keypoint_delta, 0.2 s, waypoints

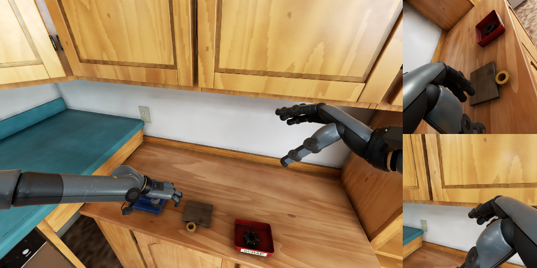R 177 206 304, -65 64 42, 20 -38 90, 96, tips 17 -13 122, 29 106 123, 6 107 125, -18 107 121. L -133 613 421, 2 98 19, -98 6 -18, 47, tips 17 -15 123, 26 -79 125, 6 -78 124, -13 -40 67. Base. Camera 720, 0 55 83, 100 0 0

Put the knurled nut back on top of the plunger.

R500500500 L520514482501497515503499495t500500500i500500500m500501500r500500500 B500500500
